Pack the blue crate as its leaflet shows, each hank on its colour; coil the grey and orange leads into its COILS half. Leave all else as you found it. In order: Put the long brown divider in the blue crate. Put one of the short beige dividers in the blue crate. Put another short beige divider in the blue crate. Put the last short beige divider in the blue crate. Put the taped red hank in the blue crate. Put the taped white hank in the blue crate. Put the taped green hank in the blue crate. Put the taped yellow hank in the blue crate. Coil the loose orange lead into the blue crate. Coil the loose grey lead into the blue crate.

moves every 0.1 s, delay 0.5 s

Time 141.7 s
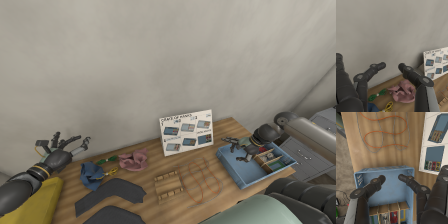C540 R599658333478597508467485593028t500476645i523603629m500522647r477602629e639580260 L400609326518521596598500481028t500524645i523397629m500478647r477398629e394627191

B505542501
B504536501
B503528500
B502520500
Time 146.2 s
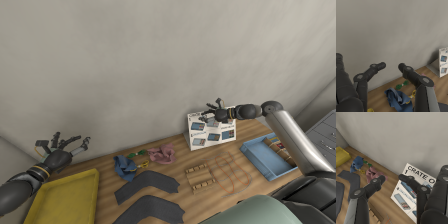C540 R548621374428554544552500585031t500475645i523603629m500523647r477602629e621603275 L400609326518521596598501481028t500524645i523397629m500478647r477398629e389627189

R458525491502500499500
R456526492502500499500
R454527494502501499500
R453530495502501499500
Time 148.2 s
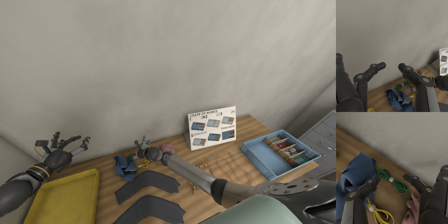C540 R443685358438563548551486585051t500464645i523603629m500533647r477602629e556640282 L401609326518521596598500481028t500524645i523397629m500478647r477398629e391627189

hold
R502499501
hold
hold
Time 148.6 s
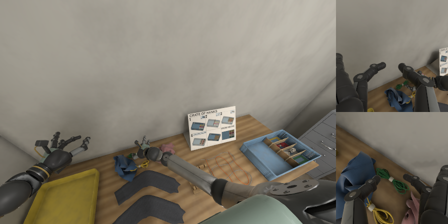C540 R443685358438562548551486585051t500464645i523603629m500533647r477602629e555640282 L401609326518521596598500481028t500524645i523397629m500478647r477398629e390627189

hold
R497513503t500501500
R494527507500499500500
R493531507500498500500
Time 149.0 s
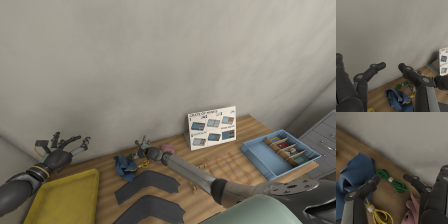C540 R443685358438562548551486585051t500464645i523603629m500533647r477602629e555640283 L401609326518521596598500481028t500524645i523397629m500478647r477398629e390627189

R495528507500498501500
R498521503
R500516501
R501513500
R501512499
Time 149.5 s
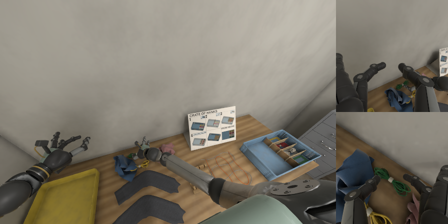C540 R441691360438562547551486585051t500465645i523603629m500533647r477602629e552639283 L401609326518521596598500481028t500524645i523397629m500478647r477398629e390627190

R501507499
R502505499500500499500t500499500
hold
hold
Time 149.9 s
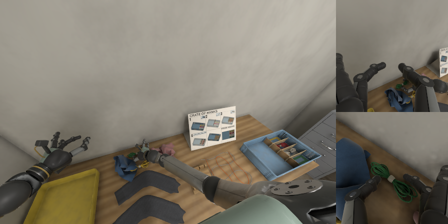C540 R439701362437562546549486586051t500465645i523603629m500533647r477602629e547639284 L401609326518521596598500481028t500524645i523397629m500478647r477398629e390627189

Rt500503501m500496500
Rt500504501m500494500
hold
Rt500505500m500494499
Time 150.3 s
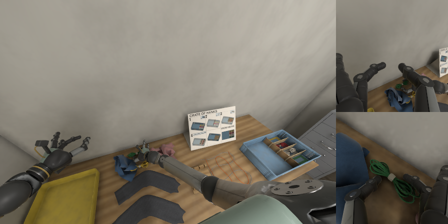C540 R439704362436561546549487586049t500466644i523603629m500533647r477602629e545639285 L401609326518521596598500481028t500524645i523397629m500478647r477398629e390627190

Rt500505500m500494500
Rt500505500m500494500
Rt500505500m500495500
Rt500505500m500494500
Rt500505500m500494500
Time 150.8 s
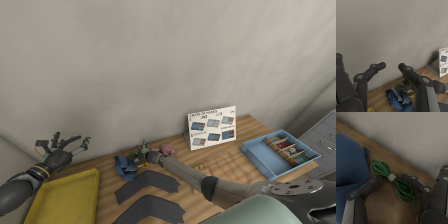C540 R439704362436561546549487586043t500468645i523603629m500529647r477602629e545639285 L400609326518521596598500481028t500524645i523397629m500478647r477398629e390627190

Rt500505500m500494500
Rt500505500m500494500
Rt500506500m500494500
Rm500494500
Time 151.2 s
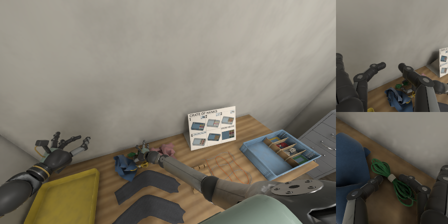C540 R439704362436561546549487586035t500470645i523603629m500523647r477602629e545639285 L401609327518521596598500481028t500524645i523397629m500478647r477398629e390627190

Rt500506499m500494499
Rt500506499m500493499
Rt500506499m500494499
Rm500499500
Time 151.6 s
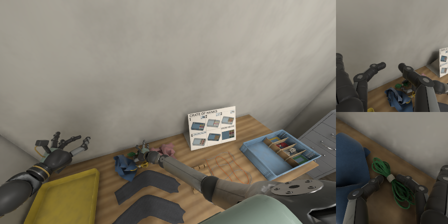C540 R439704362436561546549487586028t500471645i523603629m500517647r477602629e545639285 L401609326518521596598500481028t500524645i523397629m500478647r477398629e390627190

Rm500495498
Rt500509498i500497503m500488495r500497502
Rt500513496i500494505m500481491r500494505
Rt500514495i500492506m500483491r500494505
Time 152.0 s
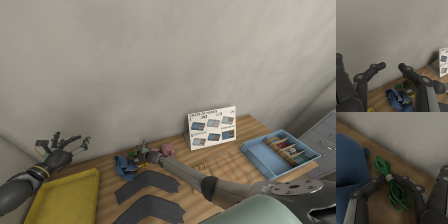C540 R439704362436561546549487586019t500474645i523603629m500511647r477602629e545639285 L401609326518521596598500481028t500524645i523397629m500478647r477398629e390627190

Ri500494505r500494505
R506497499i500494505r500494505
R510486496i500493505r500493505e514501500
R511475494t500511497m500487494r500493505
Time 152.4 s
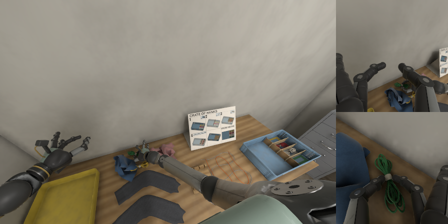C540 R439704362436561546549487586012t500476645i523602629m500506646r477602630e545639285 L401609326518521596598500481028t500524645i523397629m500478647r477398629e390627190

R511471494t500507498m500493497
R511472493t500506499i500496502m500495498r500496502
R510472493i500496502r500499500
R509479496
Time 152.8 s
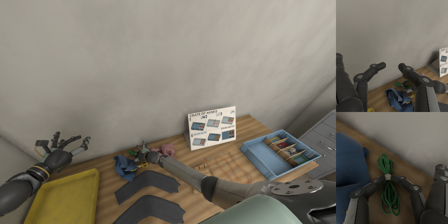C540 R440704362437562546549486586009t500477645i523595636m500504645r477595636e546639285 L401609326518521596598500481028t500524645i523397629m500478647r477398629e390627190

R504490498i500496502r500497501
R502497499i500496502r500495503
Rr500495503
Ri500497501r500495502
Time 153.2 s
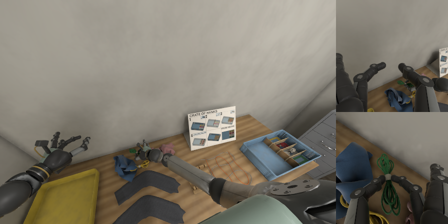C540 R444693359437562546549486586010t500477645i523588640m500505645r477588641e554640283 L401609326518521596598500481028t500524645i523397629m500478647r477398629e390627189

Rr500498501
hold
hold
R501499499
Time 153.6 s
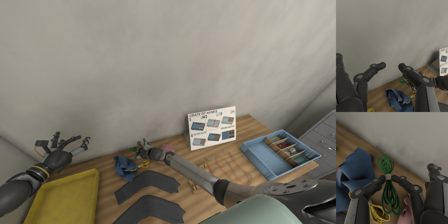C540 R446687358437562546549486586010t500477645i523583643m500505645r477585642e558640282 L401609326518521596598500481028t500524645i523397629m500478647r477398629e390627189

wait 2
B499498500
B494492500
B487484500
B481475501
B476468501
B470461501
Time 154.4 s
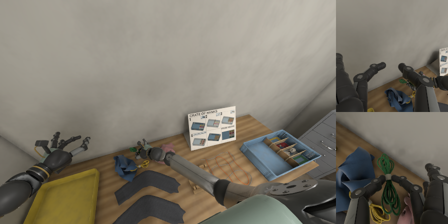C540 R446687358437562546549486586010t500477645i523580644m500505645r477581644e558640282 L401609326518521596598500481028t500524645i523397629m500478647r477398629e390627189

B466455500
B463452501
B460448501
B460447501
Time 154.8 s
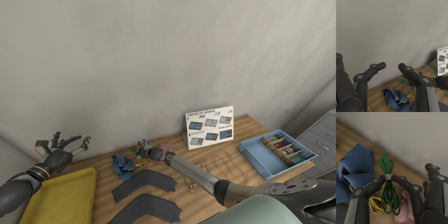C540 R447688358437562546549486586010t500477645i523580644m500505645r477581644e560640281 L402609326518521596598500481028t500524645i523397629m500478647r477398629e392627189

B460447501
B460448501
B463452500
B465454500
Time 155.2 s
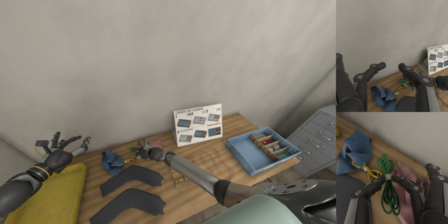C540 R446687358437562546549486586010t500477645i523580644m500505645r477581644e559640281 L401609326518521596598500481028t500524645i523397629m500478647r477398629e391627189

B470460501
B475467501
R499500500 B480474500
B486482500
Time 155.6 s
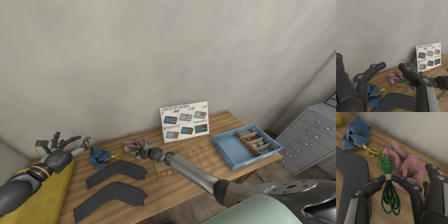C540 R446687358437562546549486586010t500477645i523580644m500505645r477581644e557640282 L400609326518521596598500481028t500524645i523397629m500478647r477398629e390627190

B493490500
B497494500
B498489500
B495478501
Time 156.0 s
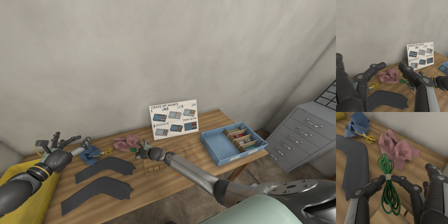C540 R445687358437562546549486586010t500477645i523580644m500505645r477581644e556640282 L400609326518521596598501481028t500524645i523397629m500478647r477398629e389627190

B492466501
B489455500
B488446500
B487441501
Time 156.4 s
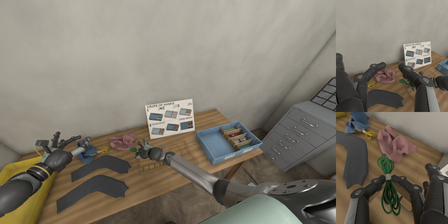C540 R446687358437562546549486586010t500477645i523580644m500505645r477581644e557640282 L400609327518521596598500482028t500524645i523397629m500478647r477398629e390627190

B486438501
B486438501
B486441500
B487445500
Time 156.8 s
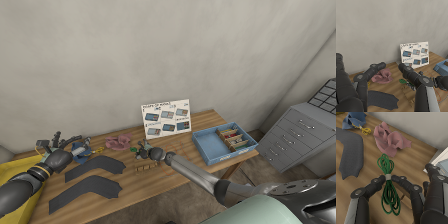C540 R448687358437562547549486586010t500477645i523580644m500505645r477581644e561640282 L402609326518521596598500481028t500524645i523397629m500478647r477398629e393627190

B489450500
B491460501
B493470500
B496483500
